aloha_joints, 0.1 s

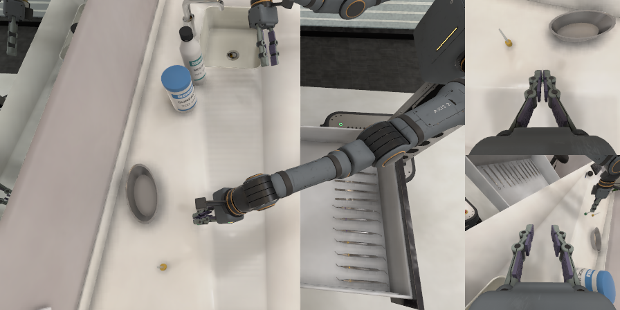R joints 67 -13 48 54 -109 69, 601 88 990, -22 79 -57, 65 55 52, 34. L joints 71 31 30 19 -60 167, 762 562 912, 67 19 -72, 27 -96 0, 3. Torso joints 572. Camera 630 663 1653, 8 -36 -93, -99 -9 -5
[1.236, 0.534, 0.518, 0.331, -1.042, 2.918, 0.02, 1.171, -0.231, 0.841, 0.948, -1.895, 1.208, 0.33, 0.572]

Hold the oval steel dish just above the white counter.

[1.245, 0.533, 0.504, 0.329, -1.038, 2.914, 0.00, 1.172, -0.231, 0.841, 0.948, -1.895, 1.207, 0.33, 0.572]
